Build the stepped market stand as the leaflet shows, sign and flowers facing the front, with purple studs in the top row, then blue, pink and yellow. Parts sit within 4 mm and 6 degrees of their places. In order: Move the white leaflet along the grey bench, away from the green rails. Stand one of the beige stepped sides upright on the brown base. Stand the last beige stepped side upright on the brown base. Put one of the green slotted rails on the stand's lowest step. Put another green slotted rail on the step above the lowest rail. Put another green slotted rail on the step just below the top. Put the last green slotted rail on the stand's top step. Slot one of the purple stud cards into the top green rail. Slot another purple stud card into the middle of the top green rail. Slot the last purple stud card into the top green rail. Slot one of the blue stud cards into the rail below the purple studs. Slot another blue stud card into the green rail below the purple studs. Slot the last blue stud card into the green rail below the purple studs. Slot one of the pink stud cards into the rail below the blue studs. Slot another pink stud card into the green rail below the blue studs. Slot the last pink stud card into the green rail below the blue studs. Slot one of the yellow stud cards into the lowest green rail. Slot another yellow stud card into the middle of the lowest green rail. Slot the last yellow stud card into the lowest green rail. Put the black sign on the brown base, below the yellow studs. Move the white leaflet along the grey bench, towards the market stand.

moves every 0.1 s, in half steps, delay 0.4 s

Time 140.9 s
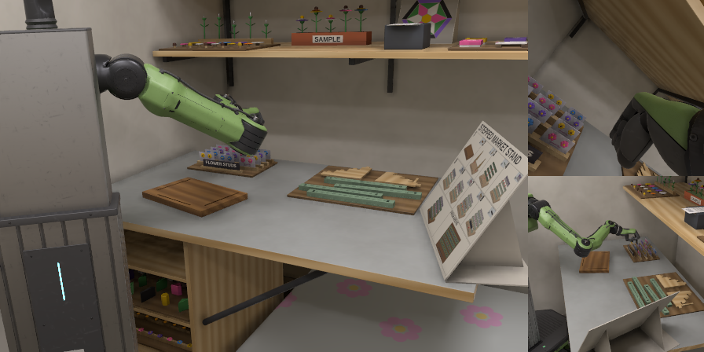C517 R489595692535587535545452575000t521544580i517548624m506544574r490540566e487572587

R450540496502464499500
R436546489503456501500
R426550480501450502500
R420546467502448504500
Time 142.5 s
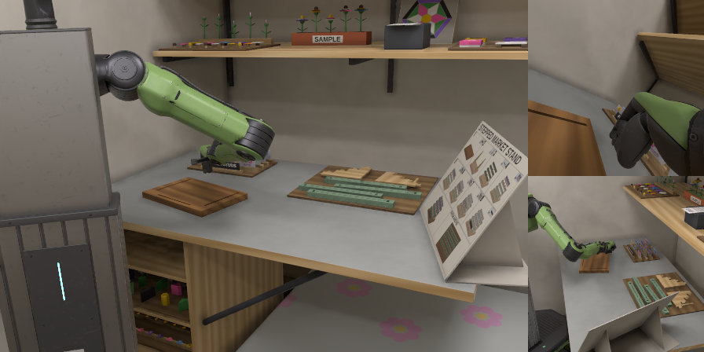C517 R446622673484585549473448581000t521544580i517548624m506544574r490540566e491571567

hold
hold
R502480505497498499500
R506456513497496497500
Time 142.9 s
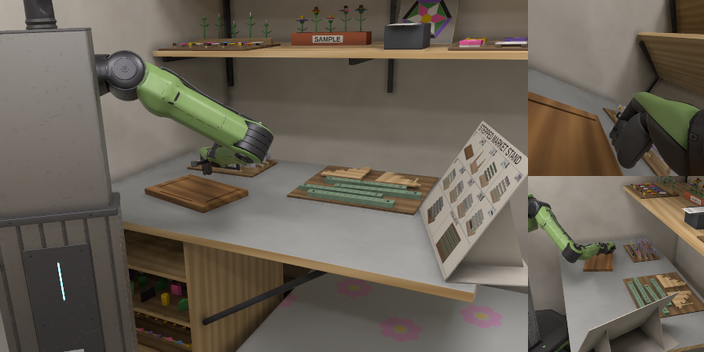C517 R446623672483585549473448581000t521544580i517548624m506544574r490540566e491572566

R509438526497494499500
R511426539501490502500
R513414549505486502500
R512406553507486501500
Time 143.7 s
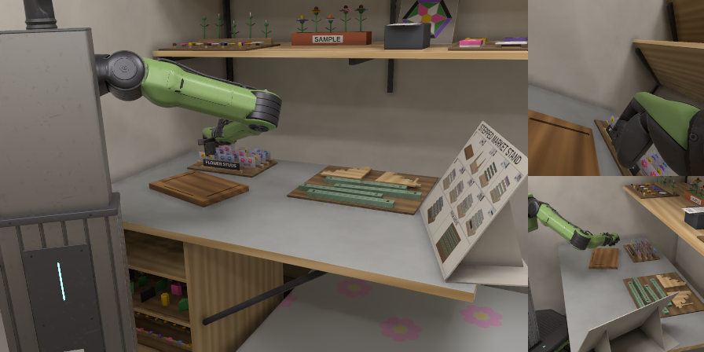C517 R449605681479585548467448579000t521544580i517548624m506544574r490540566e498552578

R491436519497492499500
R491456510
R495478504500498500500
hold
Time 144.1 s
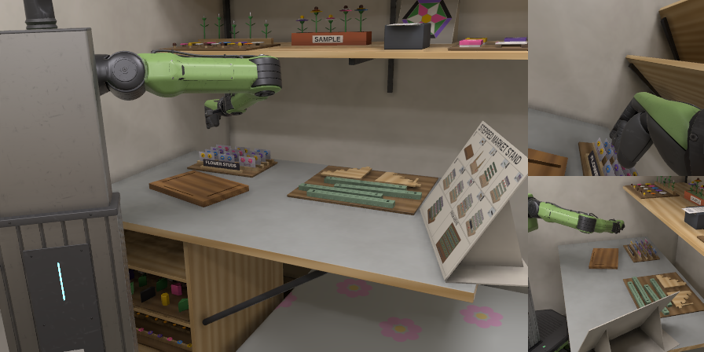C517 R450584690474584547459446573000t521544580i517548624m506544574r490540566e499531588

hold
R501500502
hold
R498506501e498506501
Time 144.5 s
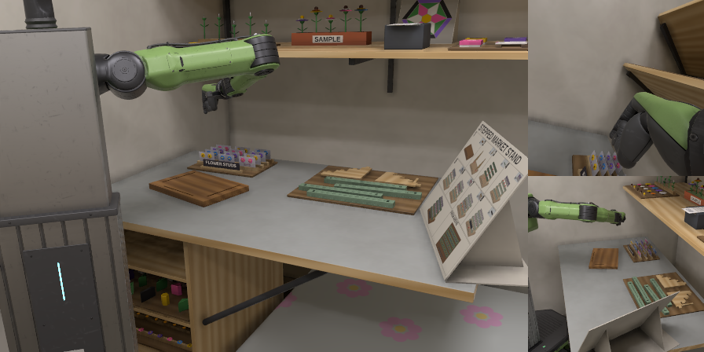C517 R448573693472585545455448572000t521544580i517548624m506544574r490540566e498520591

R498516501e498516501
R500526500e500526500
R500536500e500534500
R500546500e500544500
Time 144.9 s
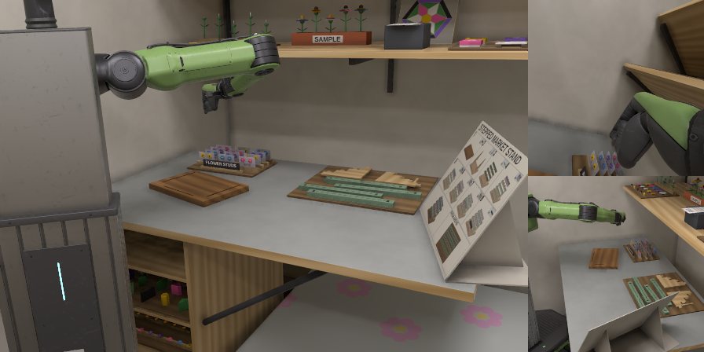C517 R448574693472585545455448572000t521544580i517548624m506544574r490540566e498521591

R498554501e502550499
R499554503e501550497
R499548503e500546500
R499544503e500542500
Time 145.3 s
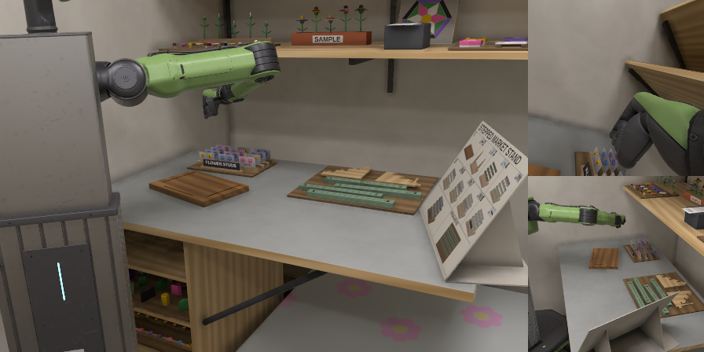C517 R448579693472585545455448572000t521544580i517548624m506544574r490540566e498526591

R497544503e500542500
R497544503e500542500
R499546503e500544500
R499546503e500544500
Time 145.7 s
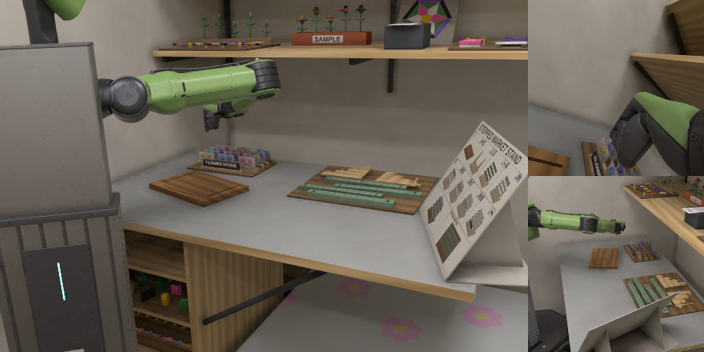C517 R448591693473585545455448573000t521544580i517548624m506544574r490540566e498537591

R499546503e500544500
R499544503e500542500
R499544503e500542500
R499544503e500542500
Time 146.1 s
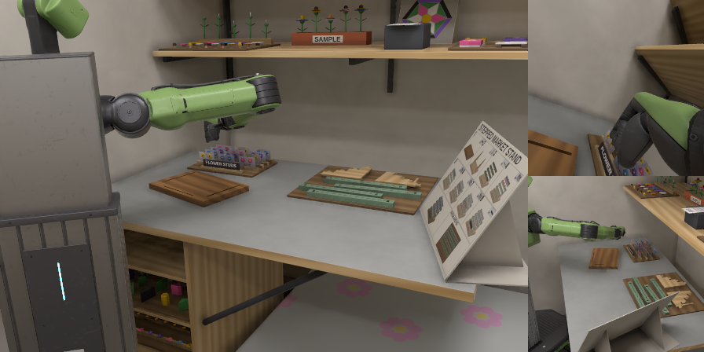C517 R448600693473585545455448573000t521544580i517548624m506544574r490540566e498547591

R499544503e500542500
R499544503e500544500
R499542503e500540500
R499534503e499534503
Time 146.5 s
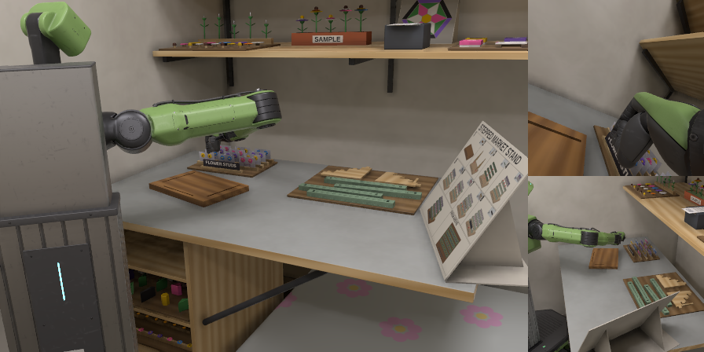C517 R448610693473585545455448573000t521544580i517548624m506544574r490540566e498557591

R498522501e499522503
R498510501e500510500
hold
hold
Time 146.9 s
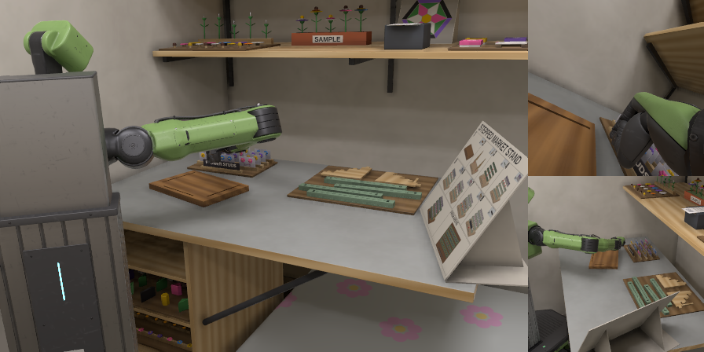C517 R448620693472585545455448573000t521544580i517548624m506544574r490540566e498567591

hold
hold
R499504498
R501506497
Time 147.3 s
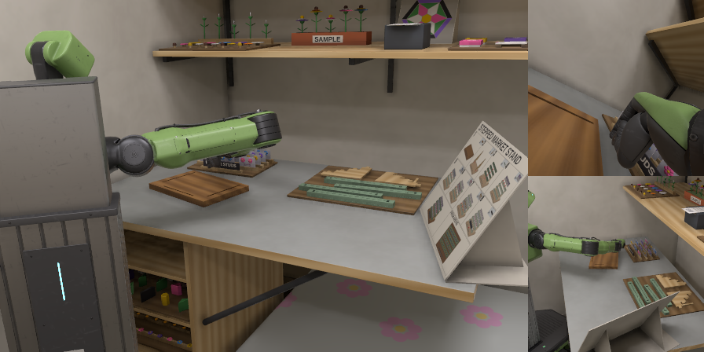C517 R448623693472585545455447572000t521544580i517548624m506544574r490540566e497570591

hold
R499502498
hold
hold
hold
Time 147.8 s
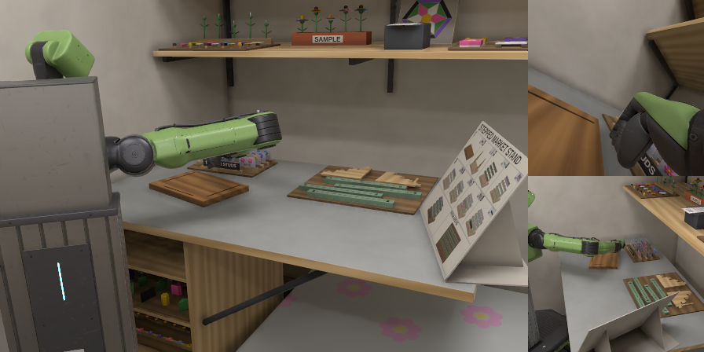C517 R448623693472585545455447572000t521544580i517548624m506544574r490540566e498570591

R500510500e500508500
R500526500e500524500
R500534500e500534500
R500530500e500530500
